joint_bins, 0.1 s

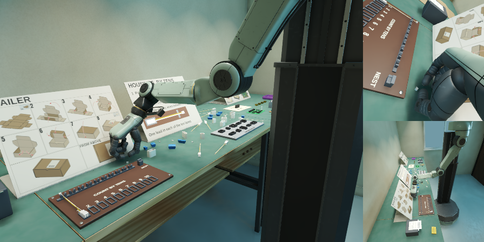R joints 89 23 62 36 -75 -79, 209 -548 796, 0 0 -100, 96 -29 0, 1, tips 22 41 129, 25 71 131, 8 53 90, -14 49 80. Torso joints 737. Base. Camera 701 134 1157, -74 -62 -26, -64 77 -2

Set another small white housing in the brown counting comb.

127 128 124 129 131 126 3 128 128 128 128 128 128 128 128 128 128 128 128 128 128 128 128
